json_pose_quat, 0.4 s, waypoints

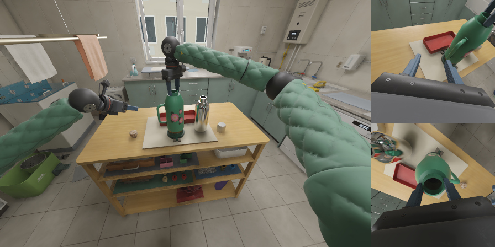R 815 -36 317, 0 0 -100, -71 70 0, 51. L 754 191 267, 69 -49 -53, -57 -82 1, 60. Base. Head -8 35. Camera 152 -10 571, 81 -11 -58, -14 -99 0
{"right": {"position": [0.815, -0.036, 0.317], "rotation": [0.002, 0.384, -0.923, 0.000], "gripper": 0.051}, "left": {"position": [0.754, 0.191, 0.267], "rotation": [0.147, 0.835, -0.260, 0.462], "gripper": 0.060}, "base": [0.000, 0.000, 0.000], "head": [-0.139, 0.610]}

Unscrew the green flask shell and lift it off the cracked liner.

{"right": {"position": [0.814, -0.035, 0.415], "rotation": [0.000, 0.382, -0.924, -0.001], "gripper": 0.042}, "left": {"position": [0.754, 0.192, 0.268]}, "base": [0.000, 0.000, -0.001]}
